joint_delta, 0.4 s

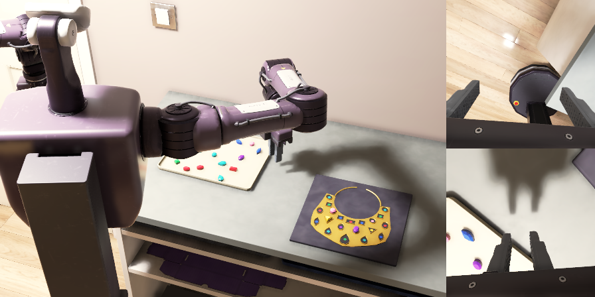R joints 79 74 -93 87 -76 -2 -13, 444 -461 58, -1 0 -100, -90 -44 0, 24. L joints 123 39 -124 106 -72 21 153, 477 193 200, 0 0 -100, 0 -100 0, 110. Torso joints 785. Base. Camera -1090 -348 1320, 78 2 -63, 0 -100 -3

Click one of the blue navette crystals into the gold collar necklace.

R505363494374501505368500 L501501501502499500501500 B500500500
